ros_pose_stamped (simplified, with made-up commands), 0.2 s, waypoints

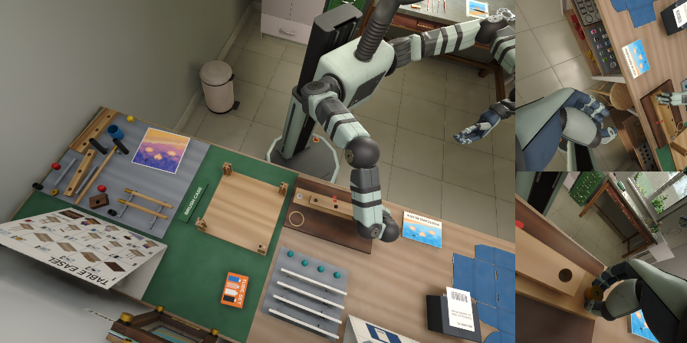R 511 -233 44, -1 0 -100, -33 95 0, 20, tips 12 22 104, 20 54 105, 5 54 105, -8 34 52. L 474 139 244, -32 -91 -28, -39 -14 91, 20, tips 12 -23 105, 18 -55 105, 3 -55 105, -10 -56 102. Base. Camera 439 -750 962, -33 26 -91, 57 82 3
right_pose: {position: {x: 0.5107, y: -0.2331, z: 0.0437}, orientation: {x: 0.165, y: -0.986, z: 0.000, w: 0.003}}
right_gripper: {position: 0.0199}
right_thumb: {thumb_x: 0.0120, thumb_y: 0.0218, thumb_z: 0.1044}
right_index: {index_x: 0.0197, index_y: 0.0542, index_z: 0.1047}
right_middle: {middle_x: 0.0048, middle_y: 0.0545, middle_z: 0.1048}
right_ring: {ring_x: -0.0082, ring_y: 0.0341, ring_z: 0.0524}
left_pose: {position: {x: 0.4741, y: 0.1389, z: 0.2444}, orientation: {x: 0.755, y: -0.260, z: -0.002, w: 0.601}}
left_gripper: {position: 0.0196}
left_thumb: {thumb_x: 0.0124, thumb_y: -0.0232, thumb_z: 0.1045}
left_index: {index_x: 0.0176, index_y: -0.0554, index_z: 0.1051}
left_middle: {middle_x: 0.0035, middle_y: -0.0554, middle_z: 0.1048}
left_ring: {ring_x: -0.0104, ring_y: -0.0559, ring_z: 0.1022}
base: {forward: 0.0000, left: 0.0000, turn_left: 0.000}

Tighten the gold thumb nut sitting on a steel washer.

right_pose: {position: {x: 0.5107, y: -0.2328, z: 0.0450}, orientation: {x: 0.016, y: -1.000, z: 0.002, w: 0.000}}
right_gripper: {position: 0.0047}
right_thumb: {thumb_x: 0.0135, thumb_y: 0.0346, thumb_z: 0.1015}
right_index: {index_x: 0.0191, index_y: 0.0506, index_z: 0.1038}
right_middle: {middle_x: 0.0046, middle_y: 0.0500, middle_z: 0.1038}
right_ring: {ring_x: -0.0082, ring_y: 0.0342, ring_z: 0.0507}
left_pose: {position: {x: 0.4738, y: 0.1404, z: 0.2443}, orientation: {x: 0.755, y: -0.260, z: -0.002, w: 0.602}}
left_gripper: {position: 0.0191}
left_thumb: {thumb_x: 0.0123, thumb_y: -0.0232, thumb_z: 0.1045}
left_index: {index_x: 0.0176, index_y: -0.0556, index_z: 0.1051}
left_middle: {middle_x: 0.0035, middle_y: -0.0547, middle_z: 0.1049}
left_ring: {ring_x: -0.0105, ring_y: -0.0557, ring_z: 0.1022}
base: {forward: -0.0001, left: -0.0001, turn_left: 0.000}
